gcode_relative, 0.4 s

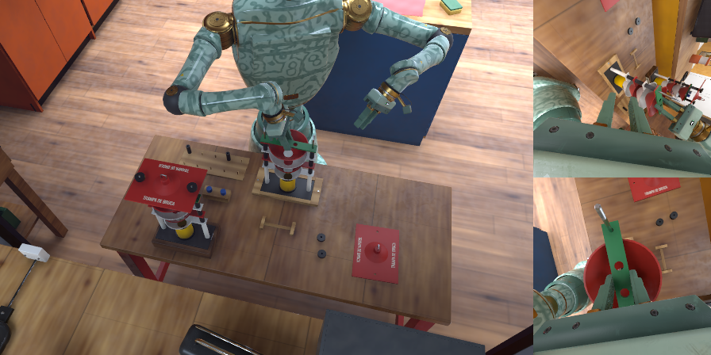R 466 -79 270, 14 29 -95, 91 -41 1, 27. L 445 172 281, 25 -64 -73, 26 -68 69, 24. Base. Camera 1338 -275 1365, -56 8 -82, 18 98 -3

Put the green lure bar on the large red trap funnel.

T1 G91 G1 X-0.2 Y-0.3 Z0.3 A0.0 B0.0 C0.0 S47.9
